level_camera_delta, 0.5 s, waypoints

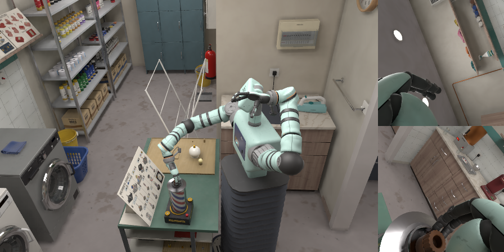R -139 1191 1187, 0 100 1, 34 1 -94, 30, tips 13 18 105, 20 61 105, 6 60 105. L 180 629 1016, -70 21 -68, 69 44 -57, 81, tips 13 10 103, 18 -89 104, 3 -90 105. Base. Camera 2340, -3 57 82, 100 6 0

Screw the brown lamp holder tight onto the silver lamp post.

R501499499500391500501t500500500i500500500m500500500 L500500499500500500500t500500500i500500500 B500500500
